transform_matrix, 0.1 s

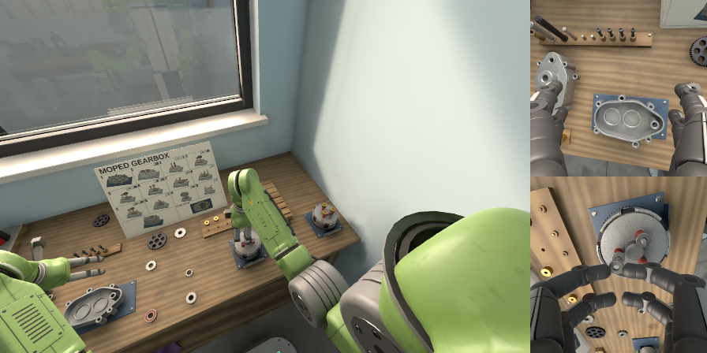R 478 -99 108, 3 13 -99, -98 18 -1, 11, tips 18 -15 131, 18 12 131, -18 11 130, -18 -11 130. L 512 394 165, 40 14 -91, 3 -99 -15, 126, tips 18 74 147, 18 -74 147, -18 -74 147, -18 74 147. Base. Camera 106 -32 771, 64 -28 -72, -41 -91 0
right matrix: -0.181 -0.983 0.035 0.478 -0.974 0.184 0.135 -0.099 -0.139 -0.009 -0.990 0.108; gripper: 0.011; thumb: 0.018 -0.015 0.131; index: 0.018 0.012 0.131; middle: -0.018 0.011 0.130; ring: -0.018 -0.011 0.130
left matrix: 0.918 0.027 0.396 0.512 -0.034 -0.989 0.145 0.394 0.395 -0.146 -0.907 0.165; gripper: 0.126; thumb: 0.018 0.074 0.147; index: 0.018 -0.074 0.147; middle: -0.018 -0.074 0.147; ring: -0.018 0.074 0.147
base: 0.000 0.000 0.000

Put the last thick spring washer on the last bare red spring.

right matrix: 0.096 -0.995 -0.012 0.446 -0.985 -0.097 0.140 -0.079 -0.141 -0.001 -0.990 0.104; gripper: 0.009; thumb: 0.018 -0.014 0.130; index: 0.018 0.011 0.130
left matrix: 0.918 0.026 0.396 0.512 -0.034 -0.989 0.145 0.393 0.395 -0.146 -0.907 0.165
